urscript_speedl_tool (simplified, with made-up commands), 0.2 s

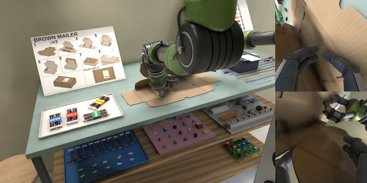R 196 344 897, -97 25 -7, -11 -64 -76, 93, tips 0 -53 147, 12 58 147, -12 58 147. L 103 418 805, 38 68 63, -36 73 -57, 10, tips 0 13 145, 12 -14 146, -12 -14 146. Base. Camera 443, -4 47 88, 100 8 0

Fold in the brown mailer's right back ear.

right: speedl(in_tool([0.092, 0.015, -0.020, -0.14, -0.06, -0.59]), a=5)
right: rq_move(59)
right: set_thumb([0.000, -0.010, -0.002])
right: set_index([0.000, 0.000, 0.000])
right: set_middle([0.000, 0.000, 0.000])
left: speedl(in_tool([0.001, 0.000, -0.002, 0.00, 0.00, 0.00]), a=5)
left: rq_move(183)
left: set_thumb([0.000, 0.006, 0.000])
left: set_index([0.000, 0.000, 0.000])
left: set_middle([0.000, 0.000, 0.000])
set_base([0.000, 0.000, 0.00])
